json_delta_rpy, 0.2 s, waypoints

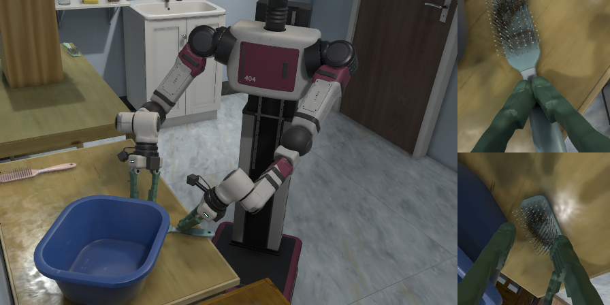R 505 -239 78, 46 12 -88, -78 52 -33, 40. L 510 -116 26, 6 -65 -76, -100 -9 -1, 0. Camera 1482 229 850, -84 -20 -50, -27 96 6

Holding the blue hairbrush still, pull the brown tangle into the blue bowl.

{"right": {"position": {"x": 5.2, "y": 2.8, "z": -2.4}, "rotation": {"roll": 3.9, "pitch": 9.1, "yaw": -14.0}}, "left": {"position": {"x": 0.1, "y": 0.0, "z": -3.0}, "rotation": {"roll": 0.6, "pitch": 0.5, "yaw": 0.1}}}
